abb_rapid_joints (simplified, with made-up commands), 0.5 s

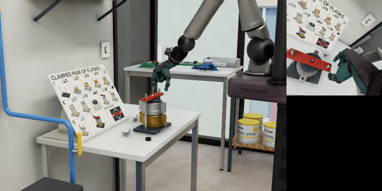R joints -52 25 -31 127 42 -4 -11, 463 153 178, 1 6 -100, 100 -6 1, 28, tips 15 17 124, 15 76 125, 7 43 74, -10 40 66, -21 39 59. Torso joints 703. Camera -390 1562 482, 55 -81 -20, -83 -56 0
MoveAbsJ [-51.6,25.2,-30.7,126.6,41.7,-4.4,-10.6], v10, fine, tool0;
g_MoveTo 28.1;
Set_thumb [14.5,16.7,124.2];
Set_index [15.0,76.3,125.1];
Set_middle [6.5,43.2,74.1];
Set_ring [-9.7,40.3,65.7];
Set_little [-21.1,38.9,59.5];
Set_torso [702.5];

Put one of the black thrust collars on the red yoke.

MoveAbsJ [-1.6,26.3,10.9,126.3,8.9,-13.3,14.6], v400, fine, tool0;
g_MoveTo 27.9;
Set_thumb [14.6,16.8,124.2];
Set_index [15.0,76.2,125.1];
Set_middle [6.5,43.2,74.2];
Set_ring [-9.7,40.4,65.9];
Set_little [-20.9,39.0,58.7];
